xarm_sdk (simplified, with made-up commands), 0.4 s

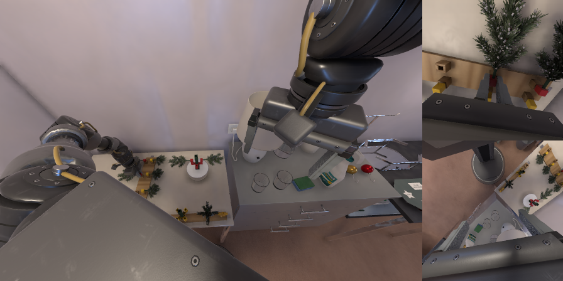R 317 -2 649, 0 0 -100, 0 100 0, 110. L 297 658 49, 4 -5 -100, 86 52 0, 15. Base. Camera 120 38 868, 59 32 -74, 48 -88 0
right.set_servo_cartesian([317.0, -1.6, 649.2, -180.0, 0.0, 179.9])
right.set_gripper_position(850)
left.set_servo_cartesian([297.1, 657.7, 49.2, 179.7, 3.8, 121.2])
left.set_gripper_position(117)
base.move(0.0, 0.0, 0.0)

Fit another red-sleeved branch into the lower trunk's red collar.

right.set_servo_cartesian([317.0, -1.5, 649.2, -180.0, 0.0, 179.9])
left.set_servo_cartesian([298.5, 657.0, 79.4, 179.7, 3.8, 121.2])
left.set_gripper_position(69)
